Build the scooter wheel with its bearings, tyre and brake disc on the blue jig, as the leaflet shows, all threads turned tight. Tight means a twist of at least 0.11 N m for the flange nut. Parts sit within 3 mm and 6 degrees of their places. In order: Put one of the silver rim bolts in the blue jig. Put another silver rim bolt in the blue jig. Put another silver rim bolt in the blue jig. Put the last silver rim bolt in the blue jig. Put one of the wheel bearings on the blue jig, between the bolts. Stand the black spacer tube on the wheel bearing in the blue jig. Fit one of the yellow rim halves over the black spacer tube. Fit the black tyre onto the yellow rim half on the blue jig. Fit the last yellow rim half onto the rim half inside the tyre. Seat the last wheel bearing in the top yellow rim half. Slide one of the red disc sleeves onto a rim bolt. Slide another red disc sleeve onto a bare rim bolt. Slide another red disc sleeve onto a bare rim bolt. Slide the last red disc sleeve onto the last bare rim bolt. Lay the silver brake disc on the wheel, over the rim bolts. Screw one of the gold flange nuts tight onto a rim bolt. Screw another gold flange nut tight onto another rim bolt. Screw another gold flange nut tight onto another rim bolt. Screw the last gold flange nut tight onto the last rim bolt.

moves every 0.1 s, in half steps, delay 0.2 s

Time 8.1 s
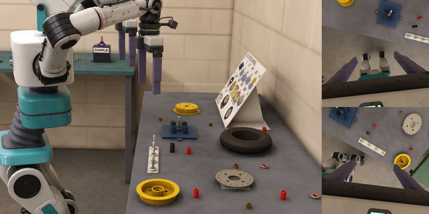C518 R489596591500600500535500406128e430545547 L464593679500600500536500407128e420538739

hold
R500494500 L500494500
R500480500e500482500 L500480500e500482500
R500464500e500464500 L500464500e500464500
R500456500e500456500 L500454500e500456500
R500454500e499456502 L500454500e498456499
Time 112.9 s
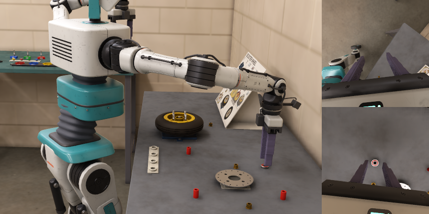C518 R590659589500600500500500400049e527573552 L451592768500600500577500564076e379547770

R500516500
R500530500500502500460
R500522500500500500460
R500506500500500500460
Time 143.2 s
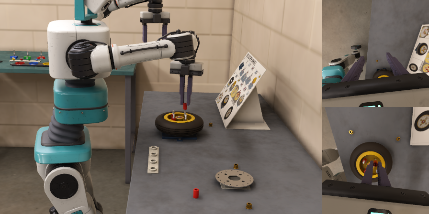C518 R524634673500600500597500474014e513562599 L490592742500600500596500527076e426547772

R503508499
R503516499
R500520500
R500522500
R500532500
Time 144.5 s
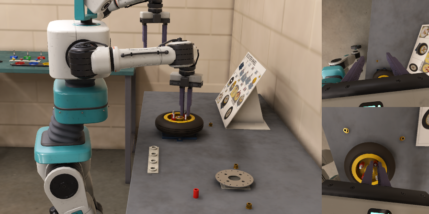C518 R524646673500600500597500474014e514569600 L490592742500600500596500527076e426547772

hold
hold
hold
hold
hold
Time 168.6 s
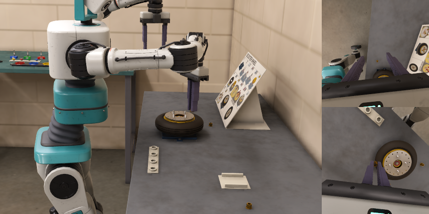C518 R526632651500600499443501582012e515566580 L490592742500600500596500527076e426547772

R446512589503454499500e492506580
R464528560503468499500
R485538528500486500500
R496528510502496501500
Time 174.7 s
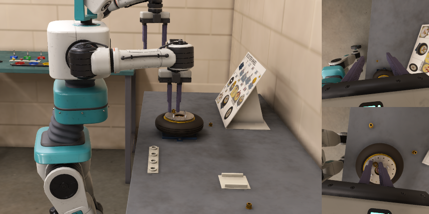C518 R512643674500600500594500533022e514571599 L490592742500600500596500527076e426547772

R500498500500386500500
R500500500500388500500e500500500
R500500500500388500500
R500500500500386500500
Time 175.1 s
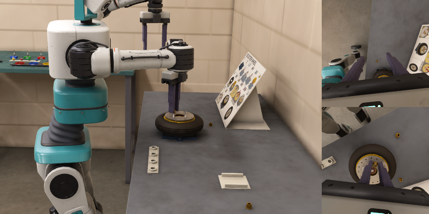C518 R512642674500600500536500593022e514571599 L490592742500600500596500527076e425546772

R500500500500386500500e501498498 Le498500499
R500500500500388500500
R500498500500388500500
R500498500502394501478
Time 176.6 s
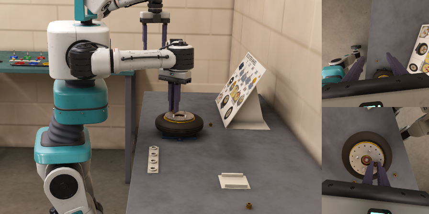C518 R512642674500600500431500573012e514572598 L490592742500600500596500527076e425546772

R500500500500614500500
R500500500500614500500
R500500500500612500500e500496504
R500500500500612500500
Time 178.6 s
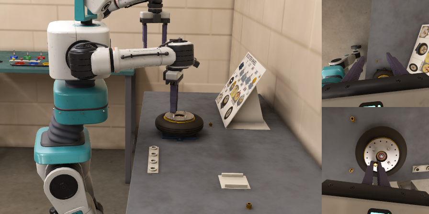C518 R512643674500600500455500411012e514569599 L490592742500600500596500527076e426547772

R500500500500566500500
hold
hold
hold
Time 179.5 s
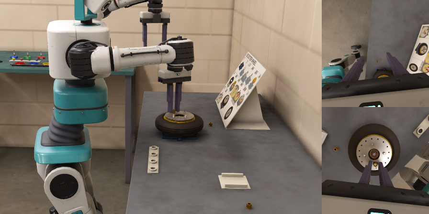C518 R512643674500600500420500440022e514568599 L490592742500600500596500527076e426547772

R500500500500386500500e500502500
R500500500500386500500
R500500500500388500500
R500502500500388500500e500502500
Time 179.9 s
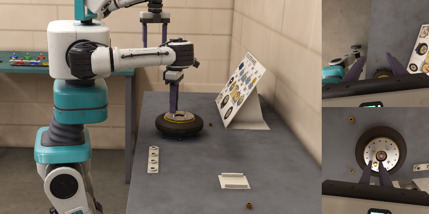C518 R512642674500600500495500400022e514569599 L490592742500600500596500527076e426547772

R500500500500386500500
R500498500500386500500
R500500500500388500500
R503500499500388500500e500498504
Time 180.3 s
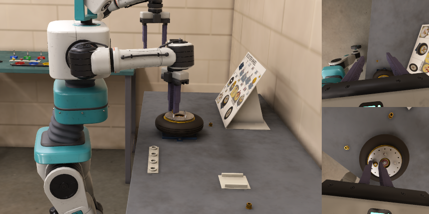C518 R512642674500600500573500432022e514570599 L490592742500600500596500527076e426547772

R501500498500386500500
R500500500501386498500
R500502500501388498500
R500500500498388499500e499496502
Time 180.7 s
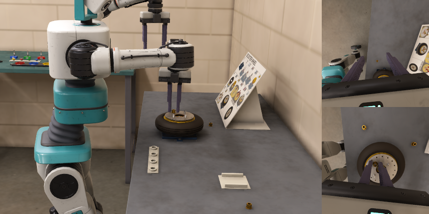C518 R512642674500600500599500512022e514571598 L490592742500600500596500527076e426547772

R500500500498386499500
R499500502500386500500
R500500500500388500500e500500500
R500500500500388500500
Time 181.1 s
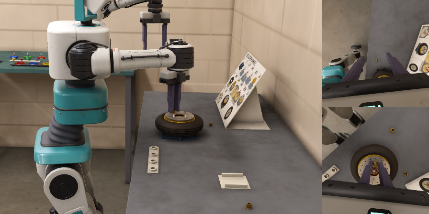C518 R512643674500600500555500584022e514571599 L490592742500600500596500527076e426547772

R500500500500386500500
R500500500500386500500e500502496
R500500500500386500500
R500500500500388500500
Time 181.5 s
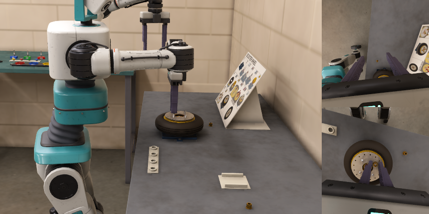C518 R512643674500600500471500596022e514572599 L490592742500600500596500527076e426547772

R500500500500396500478e500496500
R500500500500434500500
hold
hold
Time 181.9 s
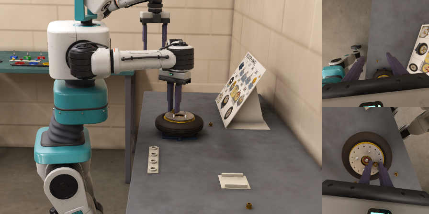C518 R512642674500600500415500553014e514571599 L490591742500600500596500527076e426547772

hold
hold
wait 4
R498502499500548500500
R498502499500596500500
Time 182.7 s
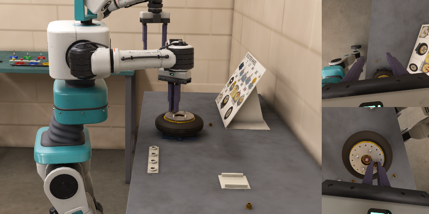C518 R512642674500600500415500553012e514571599 L490592742500600500596500527076e426547772

R500502500502612501500
R500502500502612501500e500496500
R500502500500612500500
R499502502499614502500
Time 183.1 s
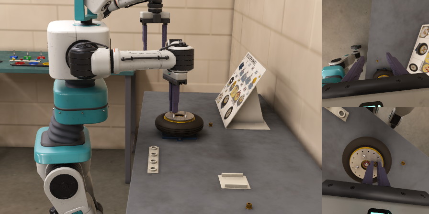C518 R512643674500600500478500598012e514571598 L490592742500600500596500527076e426547772

R500502500500614500500
R500502500500614500500e500496500
R500502500502614501500
R500502500500612500500
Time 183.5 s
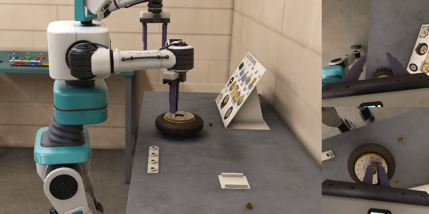C518 R512643674500600500561500579012e514571599 L490591742500600500596500527076e426547772

R500502500500612500500e500496504
R500502500500614500500
R500502500500614500500
R500502500500614500500e500498500
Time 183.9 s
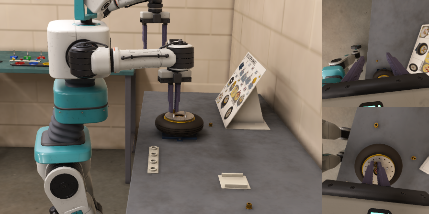C518 R512643674500600500600500504012e514571599 L490592742500600500596500527076e426547772

R500502500500614500500
R500502500500612500500e499492502
R500502500500612500500
R500502500500614500500
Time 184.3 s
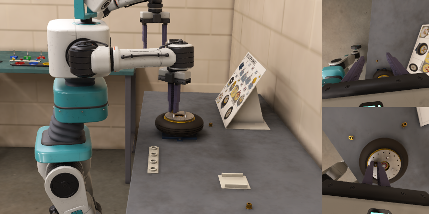C518 R512643674500600500568500426012e514570599 L490592742500600500596500527076e426547772

R500502500500614500500
R500502500500612500500e500498500
R500502500500612500500
R500502500500614500500e499492502
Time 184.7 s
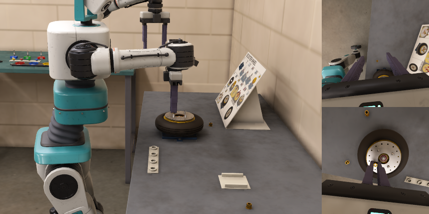C518 R512643674500600500487500401012e514569599 L490591742500600500596500527076e426547772

R500502500502614501500
R500502500502606501510
R500502500500564500500
R500502500500522500500
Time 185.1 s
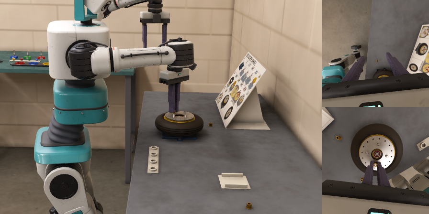C518 R512643674500600500417500445012e514568599 L490592742500600500596500527076e426547772

hold
hold
hold
hold
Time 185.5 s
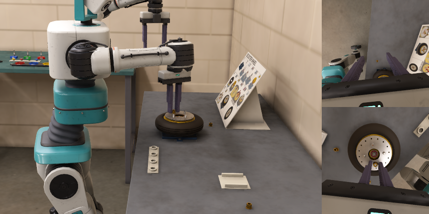C518 R512643674500600500412500453022e514569599 L490592742500600500596500527076e426547772

hold
R500500500500452500500e500496504
R500500500500402500500
R500500500500388500500
R498500499500388500500
R500500500500386500500e500500504
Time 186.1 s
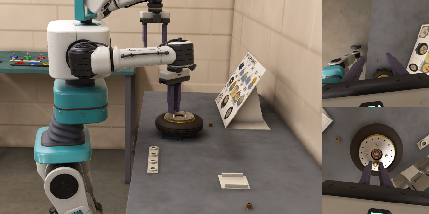C518 R512643674500600500443500418022e514569599 L490592742500600500596500527076e426547772

R502500501498386499500
R500498500500386500500
R500498500500386500500e500500500
R500500500500388500500
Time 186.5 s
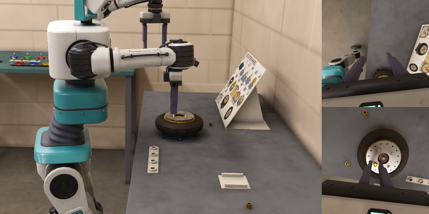C518 R512643674500600500527500404022e514570599 L490592742500600500596500527076e426547772

R500500500500388500500
R500500500500386500500e500500500
R500500500500386500500
R500500500500388500500
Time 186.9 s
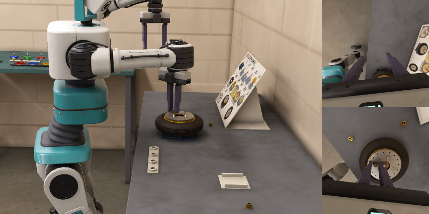C518 R512643674500600500591501458022e514570599 L490592742500600500596500527076e426547772

R500500500501388498500
R500500500501386498500e500496500
R500500500500386500500
R500500500500388500500
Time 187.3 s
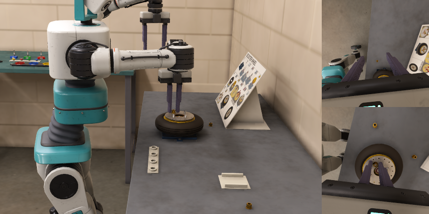C518 R512643674500600500590500543022e514571598 L490592742500600500596500527076e426547772

R500500500500388500500
R500500500500386500500e500500500
R500500500501386498500
R500500500501386498500
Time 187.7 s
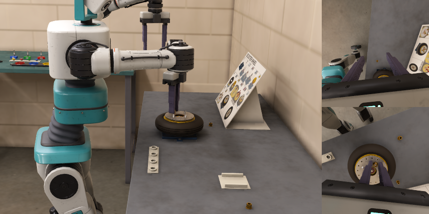C518 R512643674499600500525500597022e514572599 L490592742500600500596500527076e426547772

R500500500500388500500e499500502
R500500500500388500500
R500498500500394500478
R500498500500434500500
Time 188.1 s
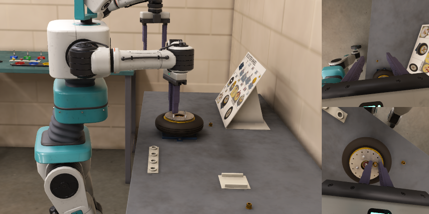C518 R512643674500600500442500582022e514572599 L490592742500600500596500527076e426547772

hold
hold
hold
hold
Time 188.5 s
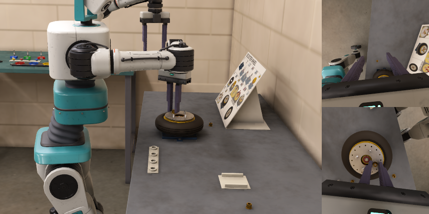C518 R512643674500600500415500552012e514573599 L490592742500600500596500527076e426547772

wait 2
R500502500500548500500e500492500
R500502500500596500500
R500502500500612500500
R500502500500612500500e500500500
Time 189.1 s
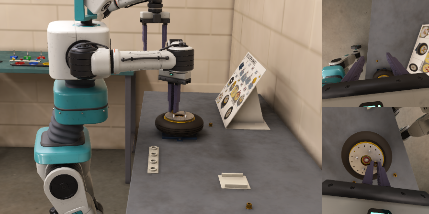C518 R512643674500600500431500573012e514572599 L490591742500600500596500527076e426547772

R500502500500612500500
R500502500500614500500
R500502500499614502500e499494502
R500502500499614502500
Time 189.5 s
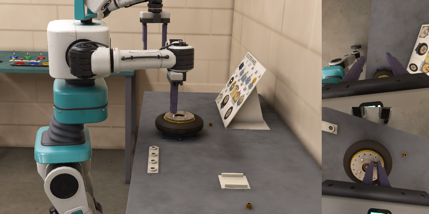C518 R512643674500600500511499599012e514572598 L490592742500600500596500527076e426547772

R498502499500614500500
R498502499500612500500
R500502500499612502500e499494502
R500502500499614502500
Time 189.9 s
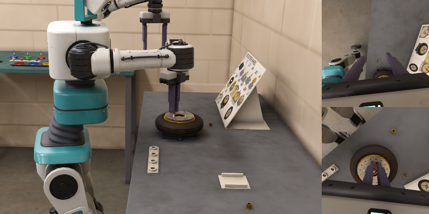C518 R512643674501600501583499555012e514571598 L490592742500600500596500527076e426547772

R498502499499614502500
R498502499500612500500
R498502499500612500500e500496500
R500502500501614503500
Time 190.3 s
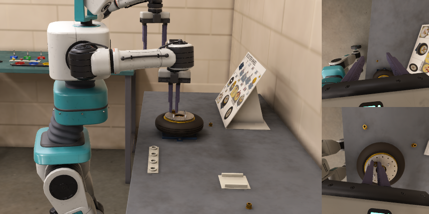C518 R512643674500600500596500472012e514570599 L490592742500600500596500527076e426547772

R500502500501614503500
R500502500500614500500e500498500
R499502502500612500500
R499502502500612500500e499492502
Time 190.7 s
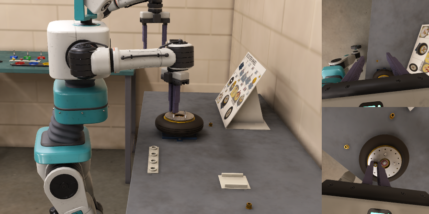C518 R512643674500600500540500408012e514570599 L490592742500600500596500527076e426547772

R500502500502614501500
R500502500502614501500
R499502502500614500500
R499502502500604500510e499492502
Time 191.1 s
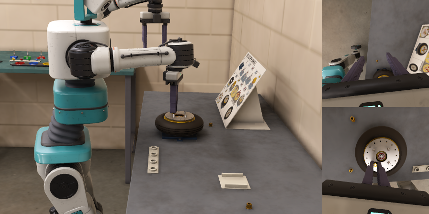C518 R512643674500600500456500410012e514569599 L490592742500600500596500527076e426547772

R500502500501564498500
R500502500501522498500
hold
hold
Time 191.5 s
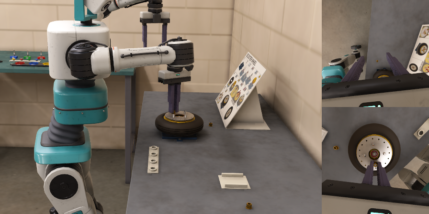C518 R512643674500600500412500453018e514568599 L490592742500600500596500527076e426547772

hold
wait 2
R502498501
hold
hold
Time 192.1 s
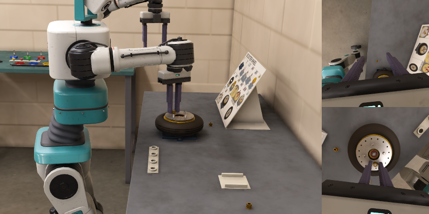C518 R512643674501600500412500453022e514568599 L490592742500600500596500527076e426547772

hold
R500500500500452500500
R500500500500404500500
R500500500499388502500
R498500499499386502500e500500500
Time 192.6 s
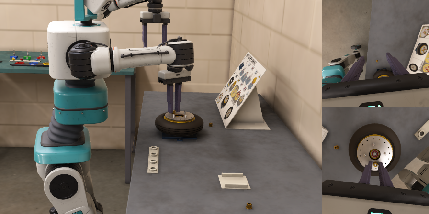C518 R512643674501600500427501432022e514569599 L490592742500600500596500527076e426547772

R500500500500386500500
R500500500500388500500
R500502500500388500500
R500500500500386500500e500500500
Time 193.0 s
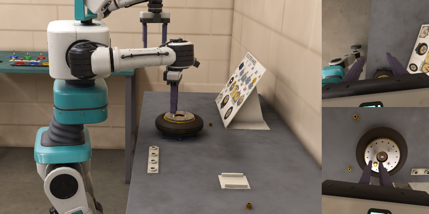C518 R512643674500600500505500400022e514570599 L490592742500600500596500527076e426547772

R500500500500386500500
R500500500500388500500
R500502500500388500500e500502500
R500502500500386500500
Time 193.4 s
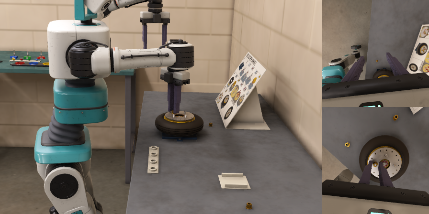C518 R512643674500600500580500440022e514571599 L490592742500600500596500527076e426547772

R500500500501386498500
R500500500501386498500e500500500
R500500500500388500500
R500500500500388500500
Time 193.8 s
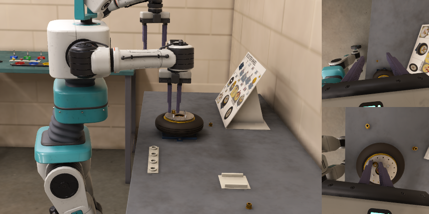C518 R512643674500600500597500523022e514571598 L490592742500600500596500527076e426547772

R500500500500386500500e500500500
R500500500500386500500
R500500500501388498500
R500500500501388498500e500500500
